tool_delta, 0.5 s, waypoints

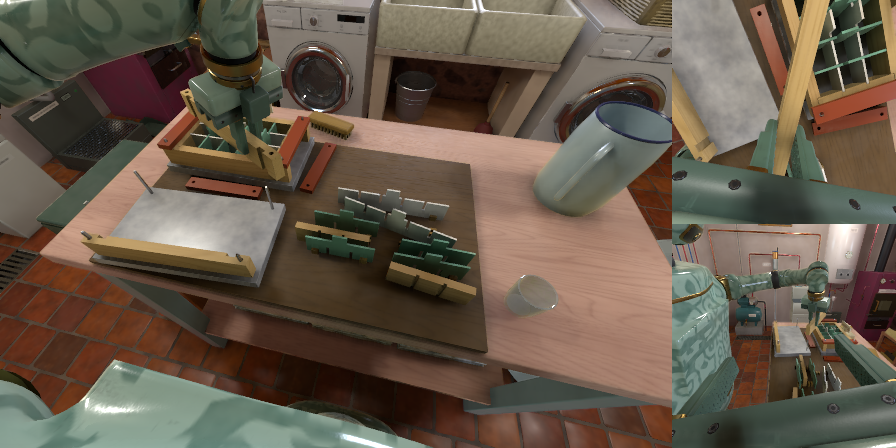R 274 121 115, -95 13 27, 23 -25 94, 110. L -144 284 377, -14 98 14, 69 0 72, 17. Base. Camera 462, 0 81 59, 100 0 0

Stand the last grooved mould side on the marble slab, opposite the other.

R500500500 L516462519512501443483 B500500500
